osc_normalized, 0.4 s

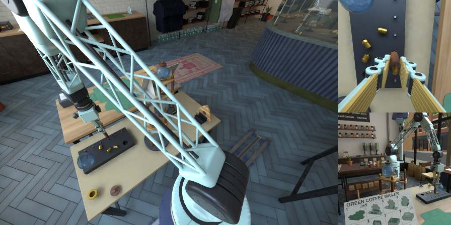R 742 243 906, 1 0 -100, 99 -14 1, 22. Base. Camera 43 163 1661, 53 -40 -75, -60 -80 0

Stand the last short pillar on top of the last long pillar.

[-0.289, -0.287, 0.285, 0.000, 0.000, 0.000, 1.00, 0.000, 0.000, 0.000]
